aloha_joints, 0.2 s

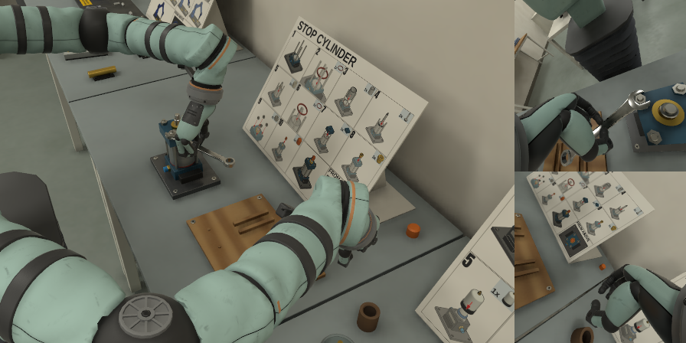R joints 63 76 -62 90 94 -49 24, 584 -344 108, 0 0 -100, 94 34 0, 6, tips 15 26 91, 15 53 92, 6 36 62. L joints 81 25 -60 79 134 -120 -39, 468 10 122, 25 21 -95, 82 48 32, 3, tips 14 -27 91, 15 -47 91, 5 -38 53. Torso joints 235. Camera 221 -711 687, 36 68 -64, 88 -47 0
[1.410, 0.431, -1.043, 1.371, 2.332, -2.097, -0.680, 0.03, 0.014, -0.027, 0.091, 0.015, -0.047, 0.091, 0.005, -0.038, 0.053, 1.095, 1.335, -1.086, 1.577, 1.640, -0.861, 0.424, 0.08, 0.015, 0.026, 0.091, 0.015, 0.053, 0.092, 0.006, 0.036, 0.062, 0.235]

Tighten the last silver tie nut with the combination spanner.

[1.415, 0.423, -1.056, 1.399, 2.365, -2.143, -0.739, 0.00, 0.016, -0.034, 0.088, 0.016, -0.042, 0.090, 0.005, -0.038, 0.053, 1.095, 1.336, -1.086, 1.578, 1.640, -0.861, 0.425, 0.08, 0.015, 0.025, 0.090, 0.015, 0.053, 0.092, 0.006, 0.036, 0.063, 0.235]
